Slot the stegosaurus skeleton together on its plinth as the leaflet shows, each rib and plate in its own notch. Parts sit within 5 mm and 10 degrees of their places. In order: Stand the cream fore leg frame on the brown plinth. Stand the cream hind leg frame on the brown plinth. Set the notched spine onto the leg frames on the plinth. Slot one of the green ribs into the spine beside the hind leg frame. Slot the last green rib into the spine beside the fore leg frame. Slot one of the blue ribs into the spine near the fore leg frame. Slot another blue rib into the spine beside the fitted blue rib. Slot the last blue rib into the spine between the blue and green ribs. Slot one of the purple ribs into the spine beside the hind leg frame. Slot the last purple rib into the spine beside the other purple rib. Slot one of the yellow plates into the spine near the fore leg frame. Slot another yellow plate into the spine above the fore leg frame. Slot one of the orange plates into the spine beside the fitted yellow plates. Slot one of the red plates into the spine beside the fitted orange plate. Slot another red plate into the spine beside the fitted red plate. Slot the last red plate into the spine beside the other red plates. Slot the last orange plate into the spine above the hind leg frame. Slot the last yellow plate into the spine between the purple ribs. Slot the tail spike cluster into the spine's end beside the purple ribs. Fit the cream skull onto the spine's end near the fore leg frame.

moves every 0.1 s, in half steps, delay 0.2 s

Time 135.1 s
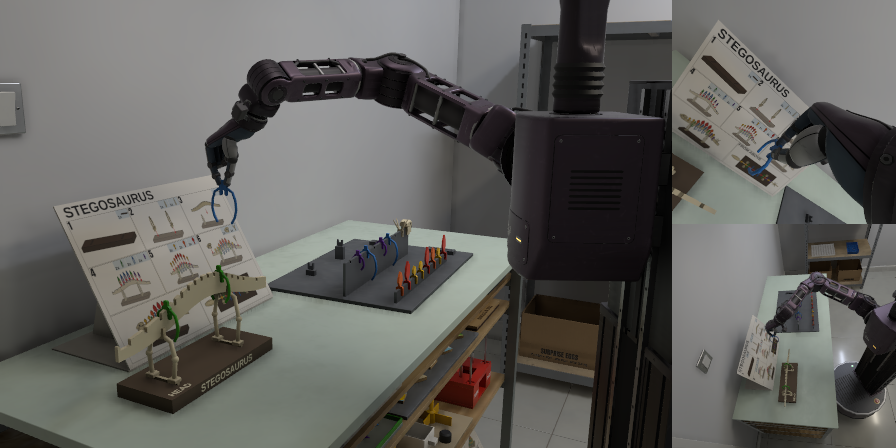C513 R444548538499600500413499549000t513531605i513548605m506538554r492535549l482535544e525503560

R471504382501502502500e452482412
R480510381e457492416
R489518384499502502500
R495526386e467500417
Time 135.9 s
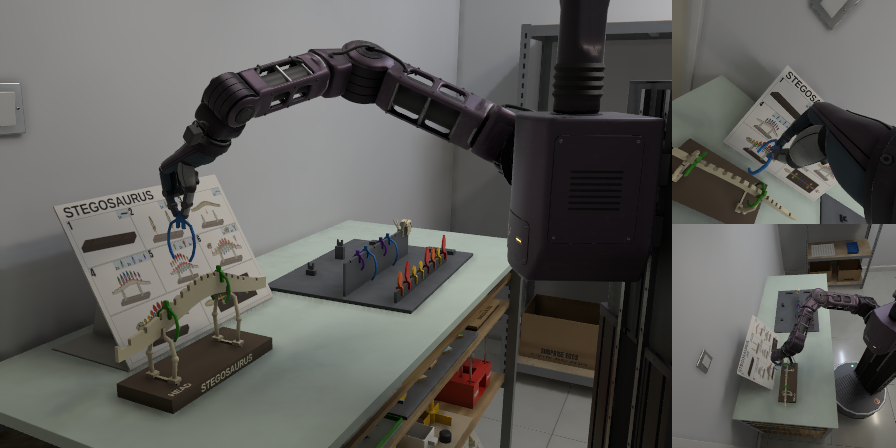C513 R437557494498600501415498552000t513531605i513548605m506538554r492535549l482535544e509500527

R505570470
R504558487t502509497i501493498r500501499
R504542495
R502528499
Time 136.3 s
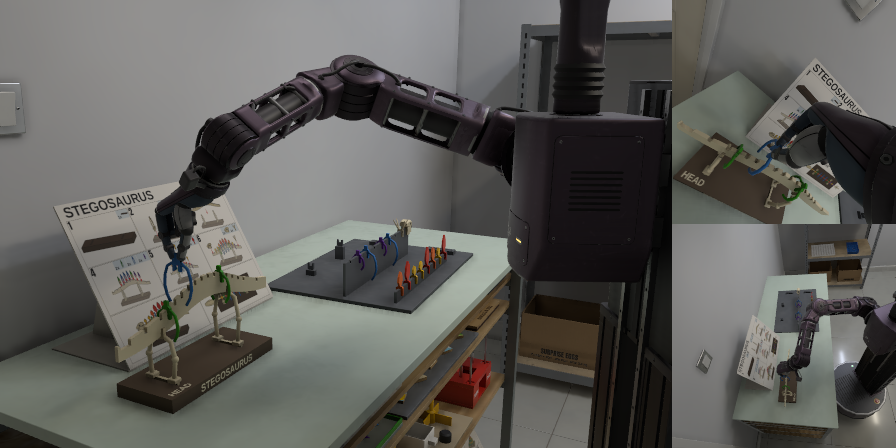C513 R437570487498600500414498552000t513532605i513548605m506538554r492535548l482535544e505508521

R502516499
R502508499
hold
R501500498
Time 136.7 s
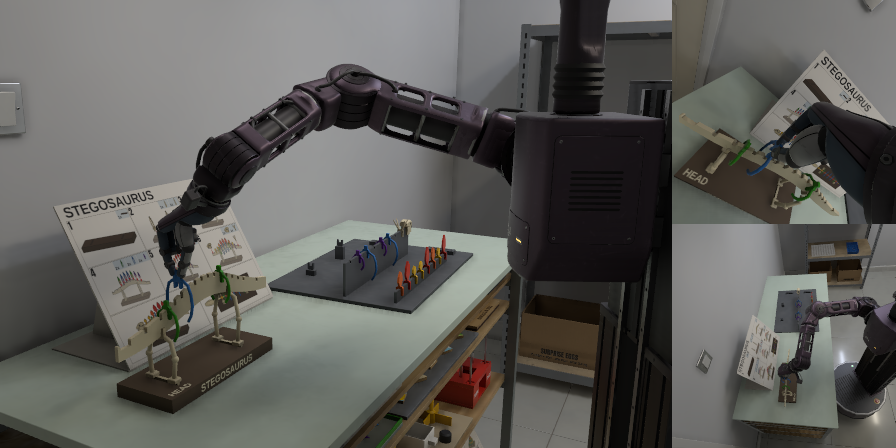C513 R437575487497600500414498552000t513532604i513549606m506538554r492535548l482535544e504510521

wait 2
R502498499
hold
R504500499502494501500
R506504500504486501500
R504508501
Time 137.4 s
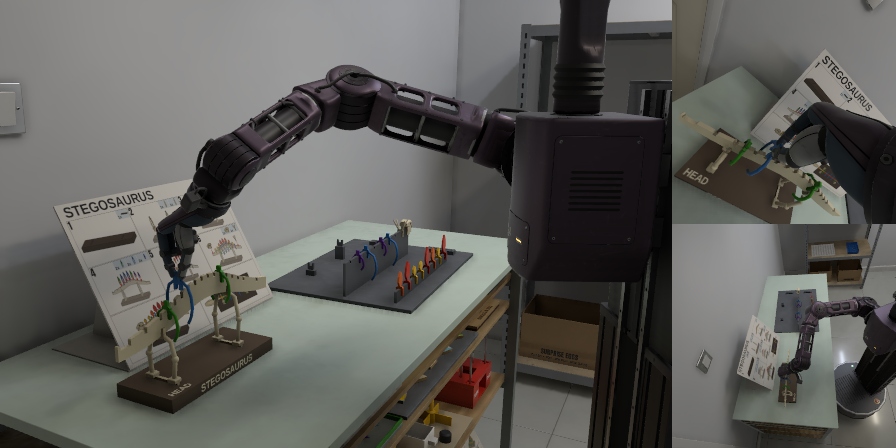C513 R437575487498600500414498552000t513532604i513549606m506538554r492535548l482535544e504510521

R502508499
R501510498
R503508497
R502508499
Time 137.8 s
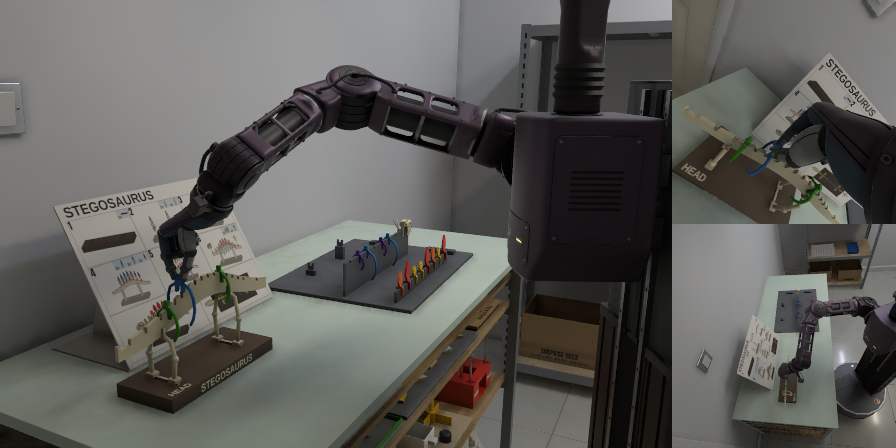C513 R438577487497600502411497546000t513532604i513549606m506538554r492535548l482535544e504511522

R502508499t500507498i501491497
R501508498
R502508499
R502508499
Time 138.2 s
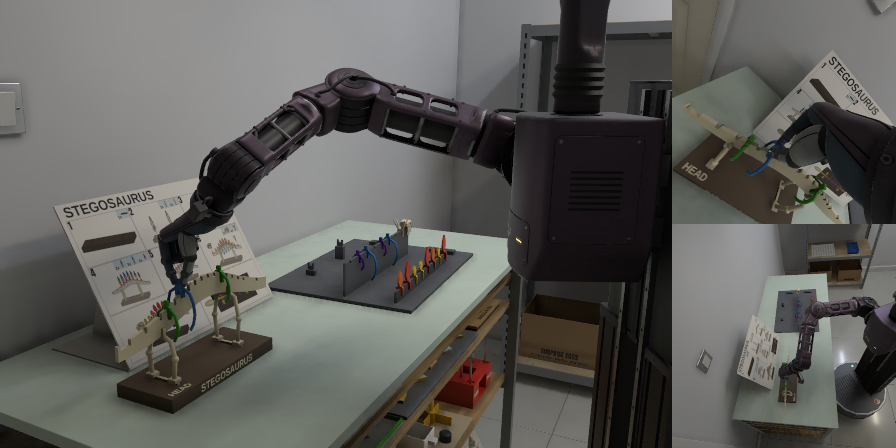C513 R438579487497600502411497546000t513532605i513548606m506538554r492535548l482535544e504512522

R502510499e496514505
Re496518507
R501504498
R502502499
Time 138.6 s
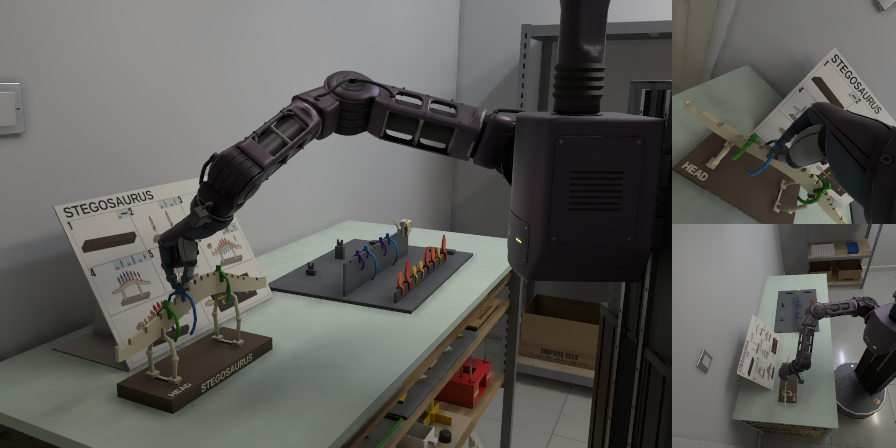C513 R438580487497600502411497546000t513532605i513548606m506538554r492535548l482535544e503514523

hold
hold
hold
hold
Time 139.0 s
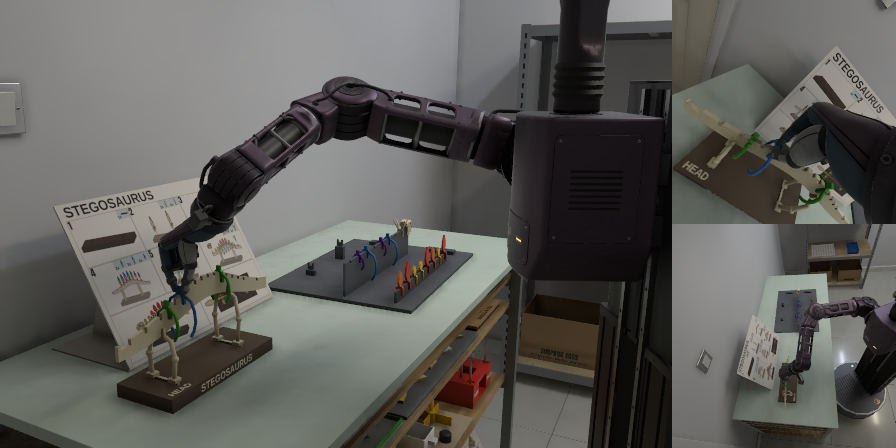C513 R438581487497600502411497546000t513532605i513548606m506538554r492535548l482535544e503515523

hold
R502498499
hold
hold
Rt501504499i501496499
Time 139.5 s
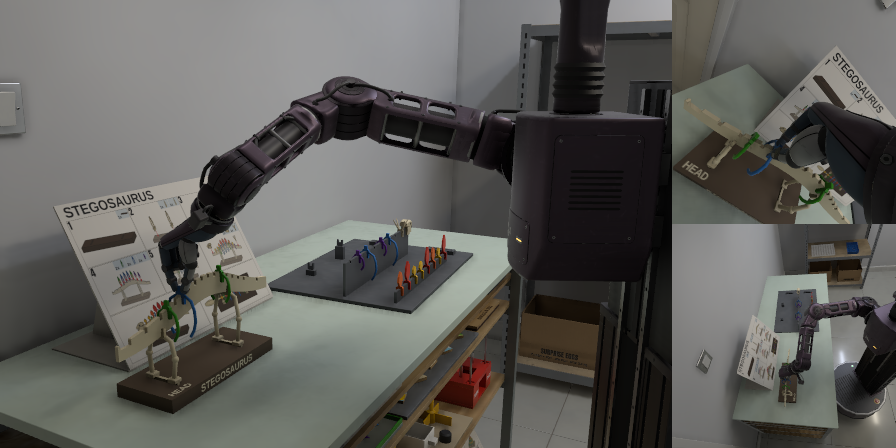C513 R438581487497600502411497546000t513532605i513548606m506538554r492535548l482535544e503515524

Rt501500500i500499500
Rt500498500i500502500
Rt500496500i500504500
Rt499493499i499507499m500500502r500500501l500500501
Ri499505499m500499504l500500502
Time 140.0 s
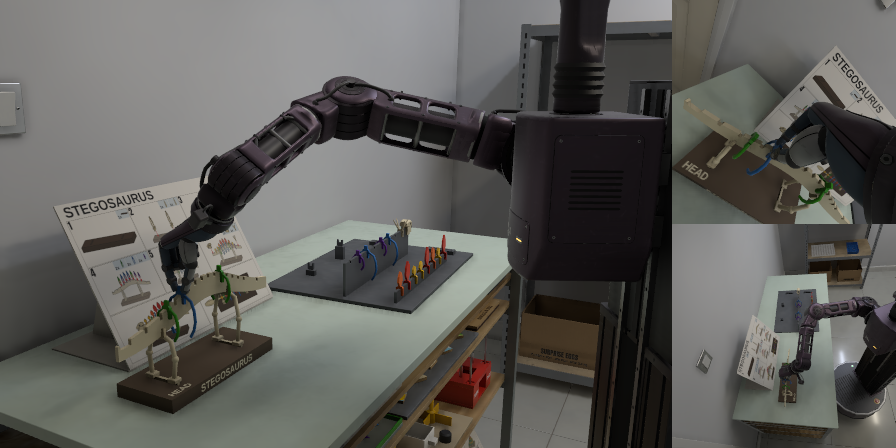C513 R438581487497600502411497546001t513530605i513549606m506538554r492535548l482535544e503515524

Rt500496500m500500504r500499505l500499503
Rt500499500m500499505r500500504
Ri500499500m499500504r500500503l501498503
Rm499499503r500500502
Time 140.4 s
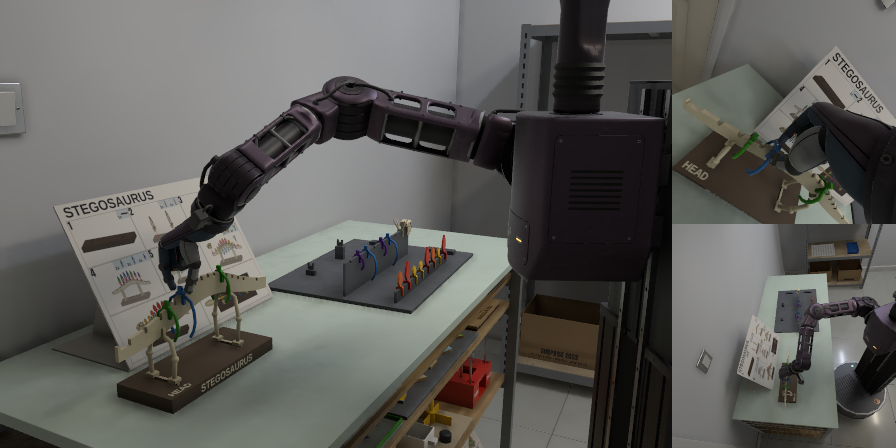C513 R438581487497600502411497546009t512524604i513555605m506537558r492535551l482534546e503515524

Rm500500502l501499502
Rr500500502
Rr500500501l500500501
R502498499
R502494499r500499501
R504488499
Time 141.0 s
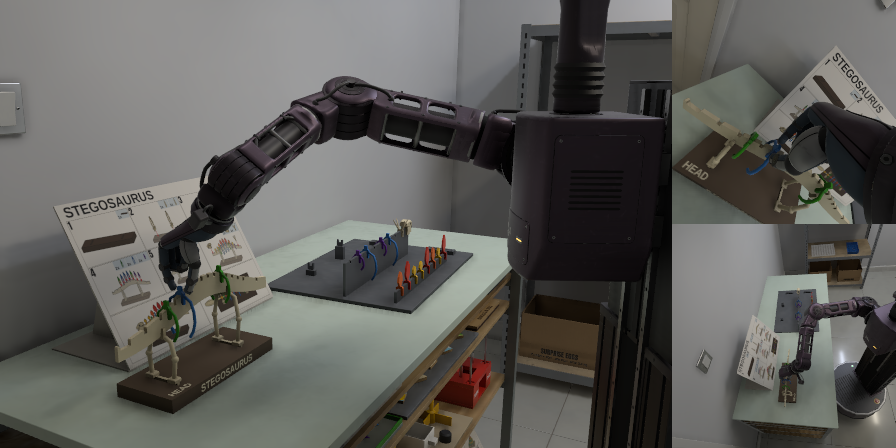C513 R438581487497600502411497546008t512524604i513554605m506536562r492535554l483532549e503515524

R507472504
R514460517
R532462545
R551472574
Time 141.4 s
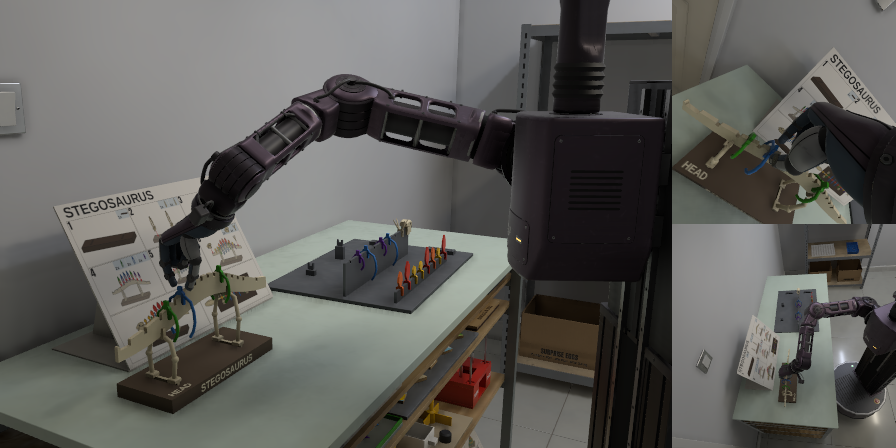C513 R438577488497600502411496546008t512524604i513554605m506536562r492534555l482532549e504512526

R564484593
R568492598
R570498601499498498500e558488604
R568502600e566488598
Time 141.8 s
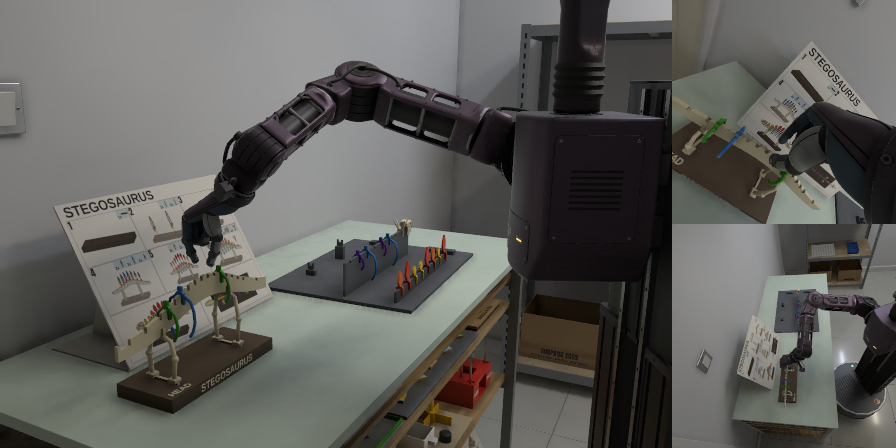C513 R446573500496600502411496546008t512524604i513554605m506536562r492534555l482532549e509507539

R570502601
R572504601
R570504601
R568506600501500496500
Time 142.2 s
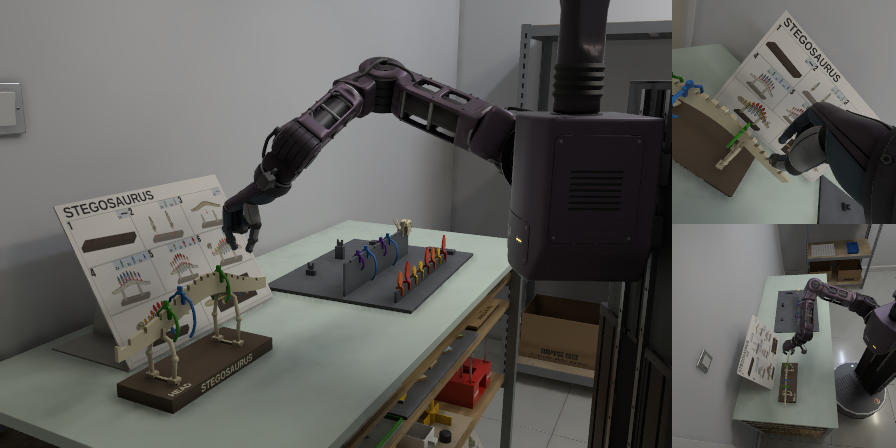C513 R461573523497600501411497545008t512524604i513554605m506536562r492534555l482532549e526506564

R568508600
R568508600501500498500
R568510598e617570569
R568510598e622582558
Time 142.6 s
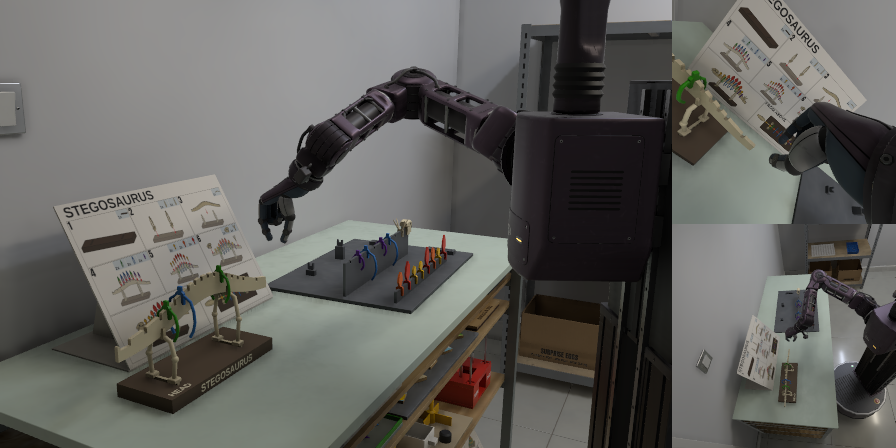C513 R474574543498600501411498545008t512524604i513554605m506536562r492534555l482532549e546513580

R568510600501500498500e625586544
R566510600
R566512600
R566514600501500498500
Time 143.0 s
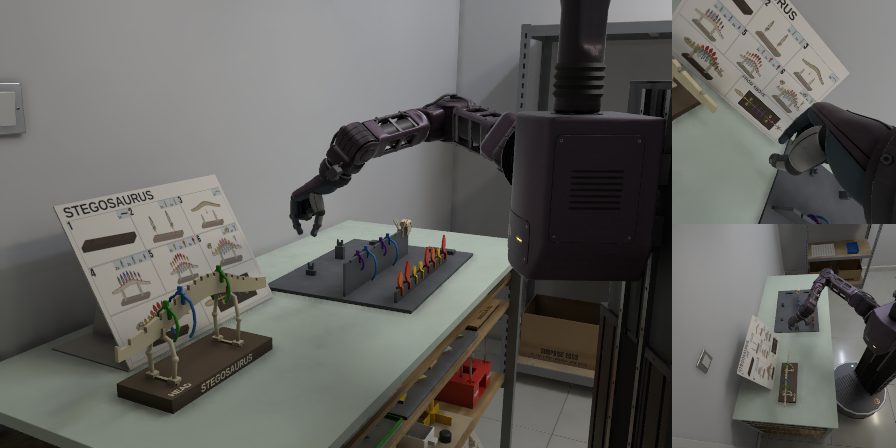C513 R488576563498600500411498545008t512524604i513554605m506536562r492534555l482532549e570529589

R566516598
R566516598
R566518600
R565520597
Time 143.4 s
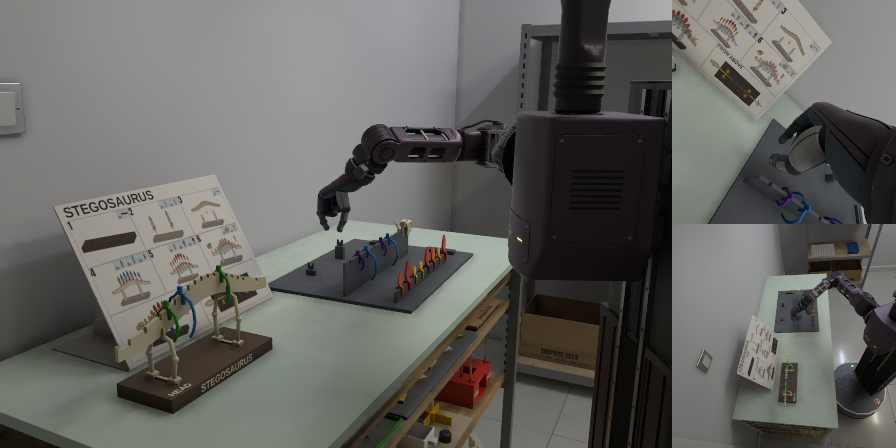C513 R501579583499600500411499545008t512524604i513554605m506536562r492534555l482532549e590541588

R557524586501500498500
R551528574
R534530554
R521532534
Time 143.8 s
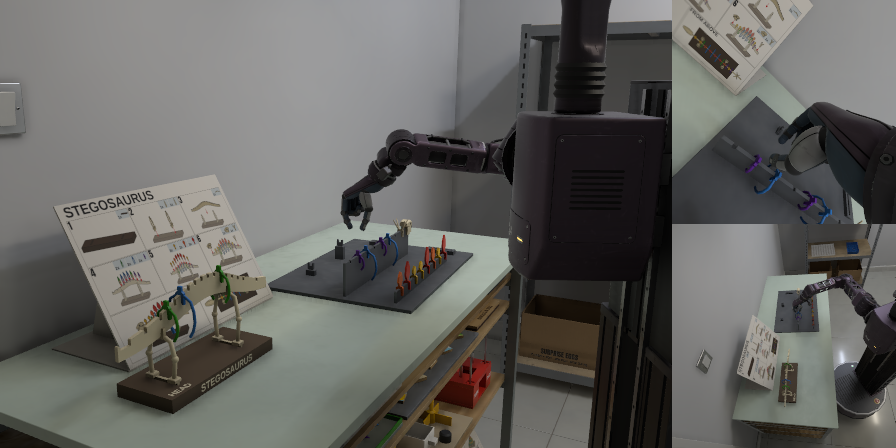C513 R513583601500600500411500545008t512524604i513554605m506536562r492534555l482532549e602546585

R510526516
R503520503
R499512498
R499508498
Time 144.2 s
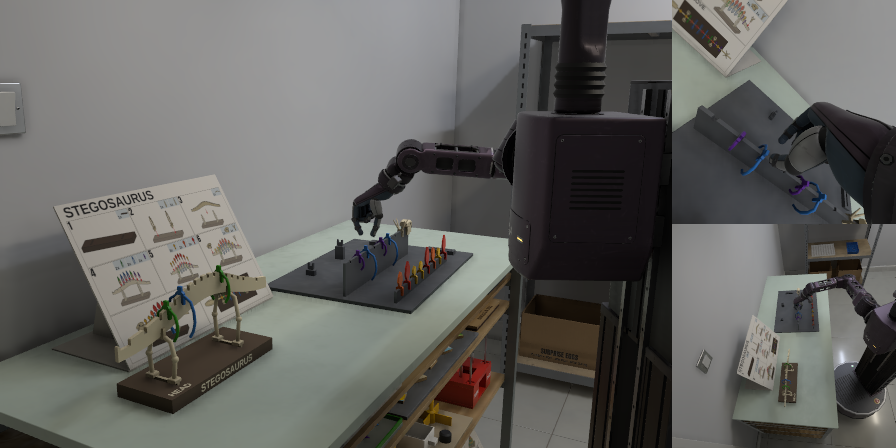C513 R517589608500600500411500545008t512524604i513554605m506536562r492534555l482532549e604547584

R499502498
hold
hold
hold
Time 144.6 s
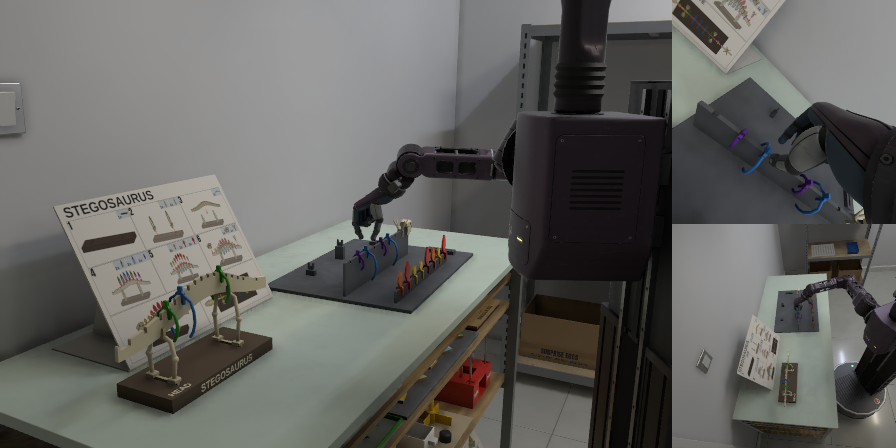C513 R517591608500600500411500545008t512524604i513554605m506536562r492534555l482532549e604547584

hold
R497500497
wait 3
R499506498
R497514497
R497524497
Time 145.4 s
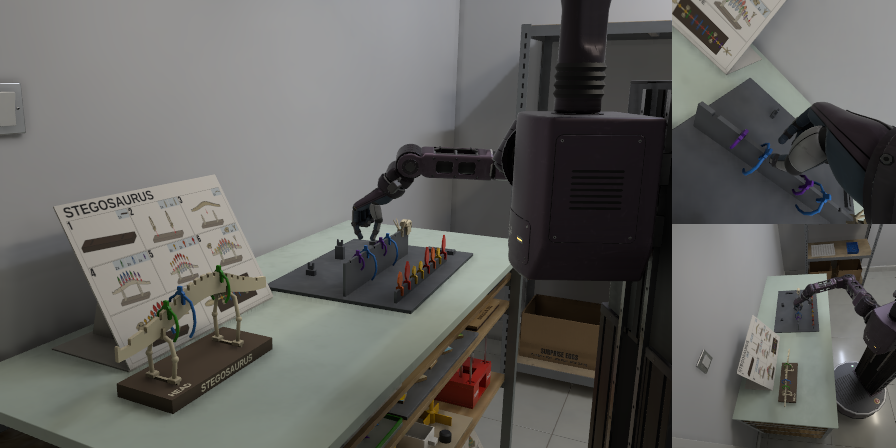C513 R517591608500600500411500545008t512524604i513554605m506536562r492534555l482532549e604547584

R497526497
R499520498e498508499
R501510498
R501504498
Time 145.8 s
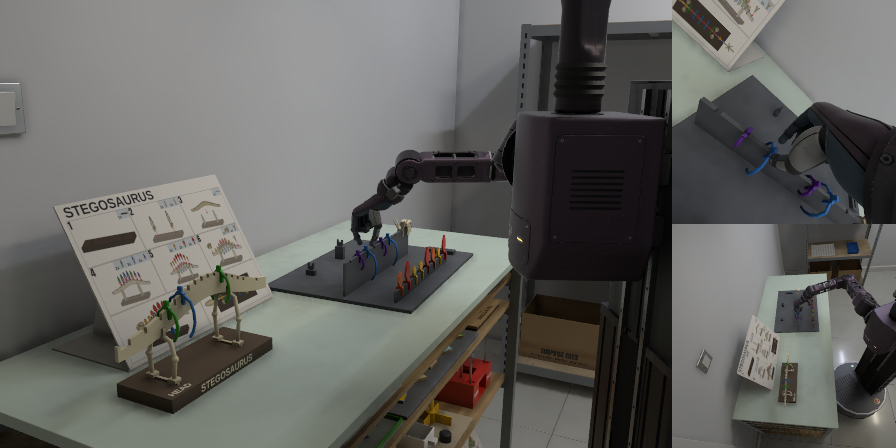C513 R516595607500600500411500545008t512524604i513554605m506536562r492534555l482532549e603547584

hold
hold
Rt500504500i500496500
hold
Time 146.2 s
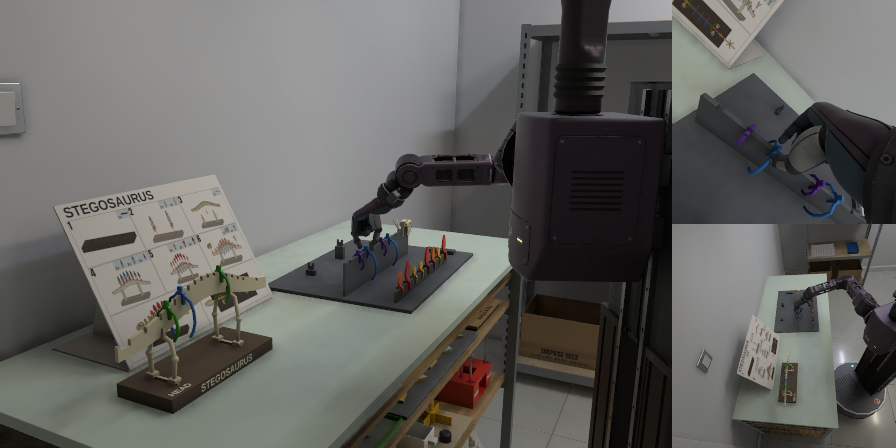C513 R517596607500600500411500545008t512524604i513554605m506536562r492534555l482532549e603548584

Rt500504500
Rt500504500i500496500
Rt500504500i500496500
Rt500504500i500496500
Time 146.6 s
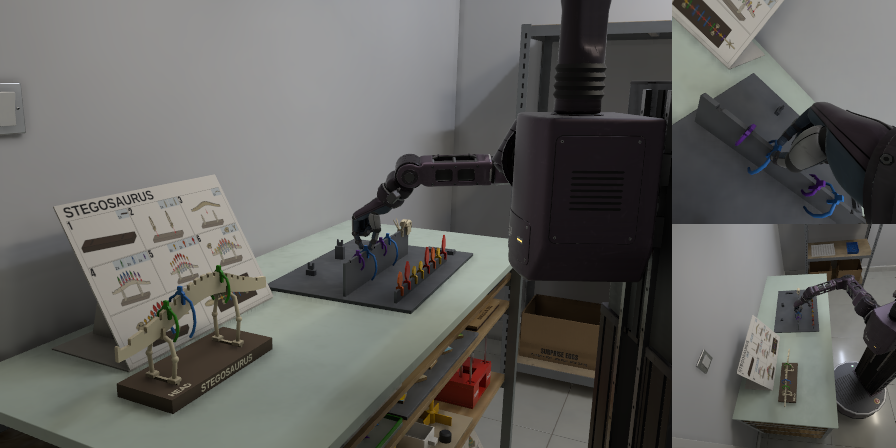C513 R516596607500600500411500545002t513529604i513550605m506536562r492534555l482532549e603548584

Rt500501500i500499500
Rt501504498i501495498
Rt501507497i501493497m500500497r500500497l500501498
Rl501500498
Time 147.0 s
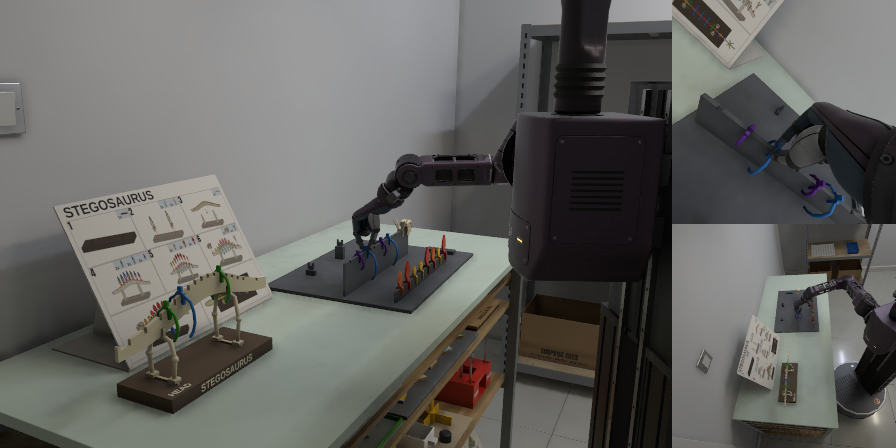C513 R516596607500600500411500545000t512530605i513548606m506536562r492534555l482532549e603548584

Rt500507498i501493498
Rm500500497r500500498l500500498
Rr500500498l500500498
Rt501507498m500500497r500500498
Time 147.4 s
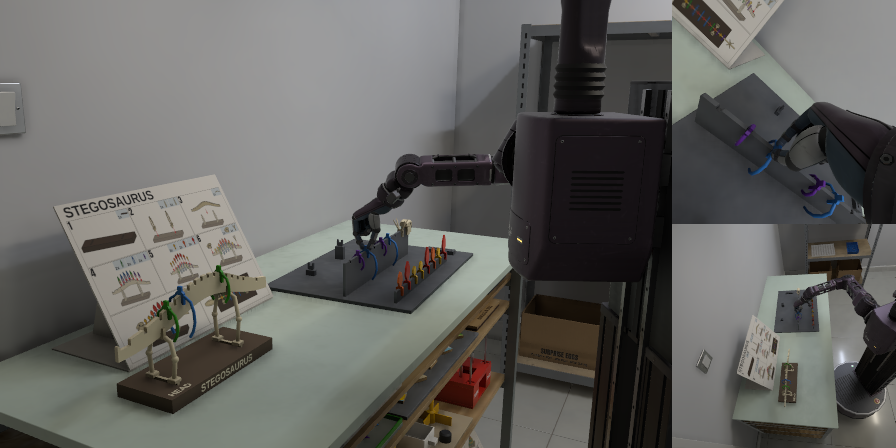C513 R516596607500600500411500545000t512531604i513547605m506536559r492534552l483533547e603548584

R499496498
R499492498m500500498r499501498l500501499
R499476498
R501452498
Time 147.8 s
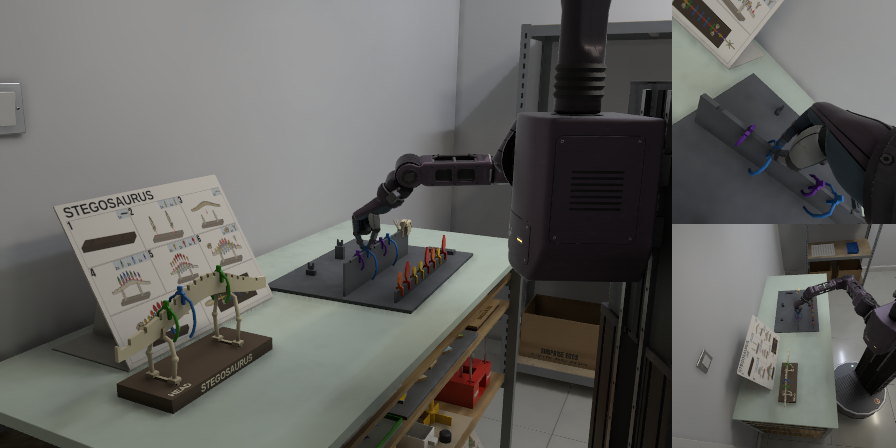C513 R516596607500600500411500545000t512531604i513547605m506537556r492534550l482533545e603548584

R492422498m500501499r500501499l500501499
R483402495e478484510
R461394490e455478518
R440400484
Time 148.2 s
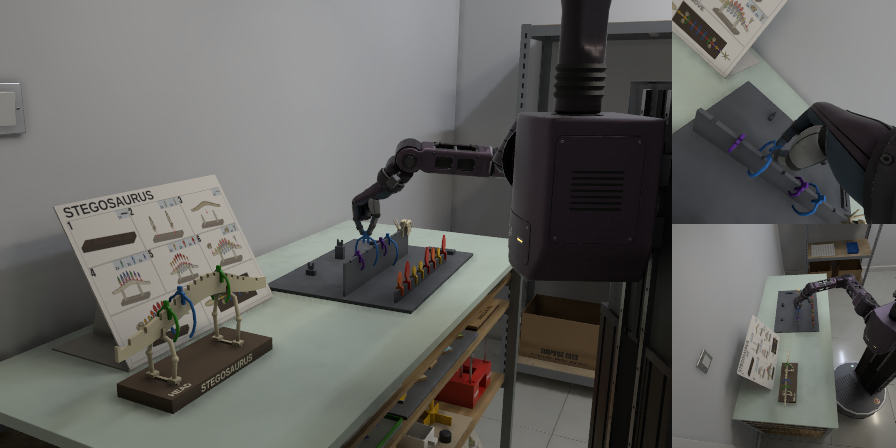C513 R515582607500600500411500545000t512531604i513547605m506537555r492535549l482534544e602546585

R419412477
R406426473
R399438469500502500500
R396446464
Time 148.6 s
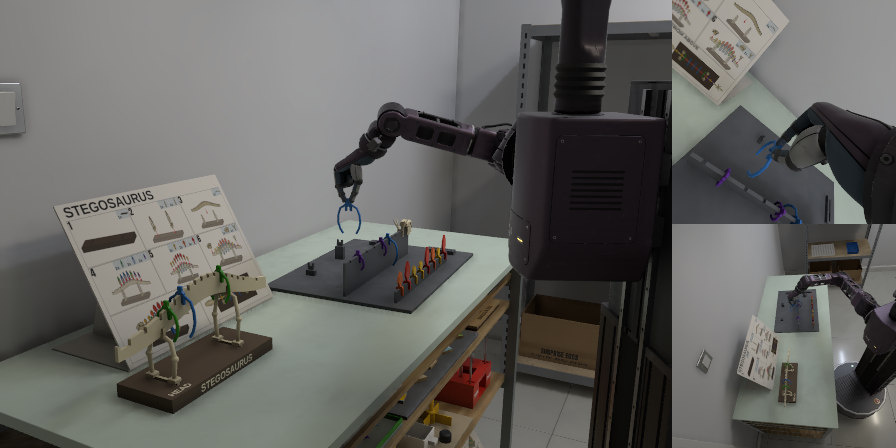C513 R501565604500600500411500545000t512531604i513547605m506538555r492535549l482534544e587537589

R396450458
R397456454
R397458448e401444480
R398464444500502500500
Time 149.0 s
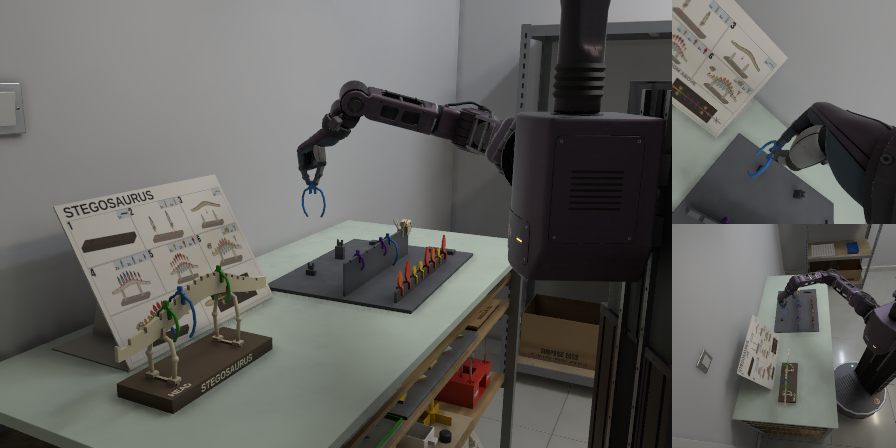C513 R483556597500600499411501546000t512531604i513547605m506538555r492535549l482534544e572529589

R402464437
R406468430
R411470423501502502500
R417472416
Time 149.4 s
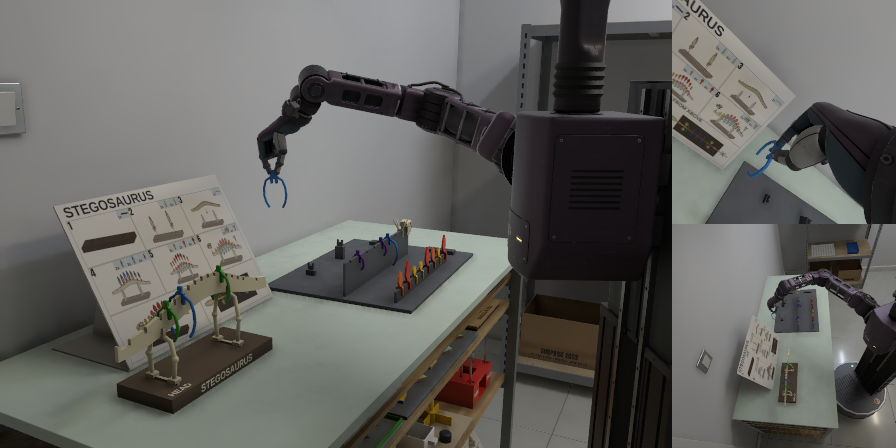C513 R461548585501600499411501546000t512531604i513547605m506538555r492535549l482534544e548517582

R425476410
R432480402499502502500e429462437
R440482394e437458433
R452482389e445464435
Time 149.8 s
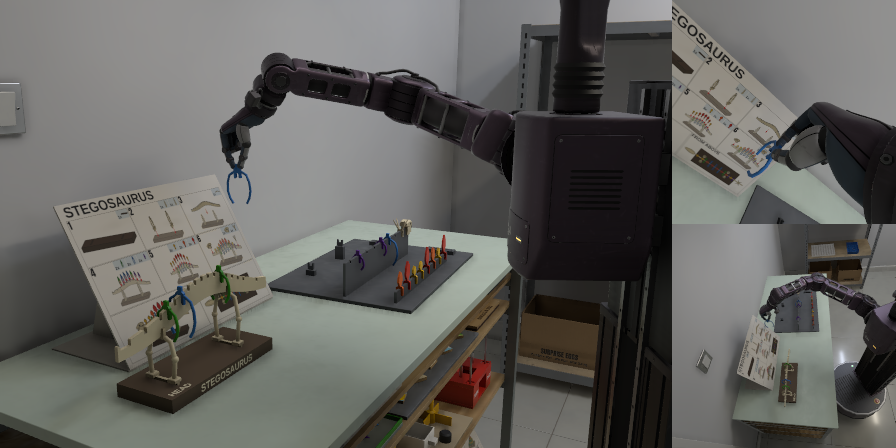C513 R447544570500600499412501547000t512531604i513547605m506538555r492535549l482534544e535513574

R462488384500502500500e451466433
R471494382e457470435
R482498380e465470435
R491502378499502502500e471472437
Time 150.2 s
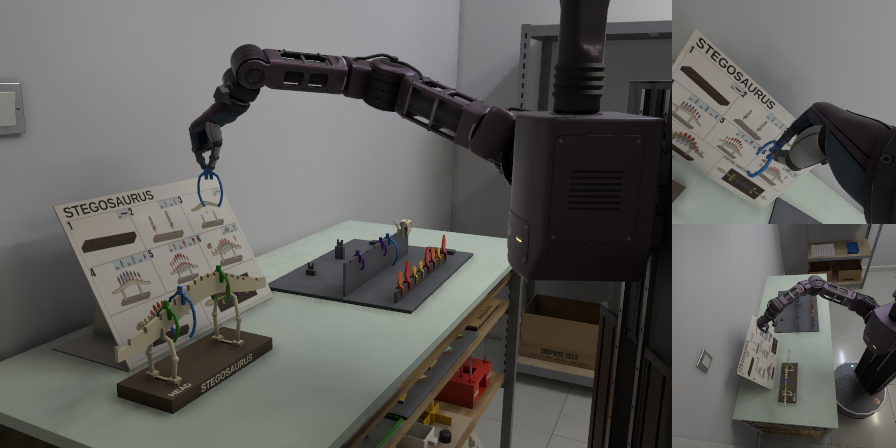C513 R437542548500600499413501549000t512531604i513547605m506538555r492535549l482534544e523505560

R499508379e472478439
R508512379e474484442
R513524381e479480437
R518532384e480482435
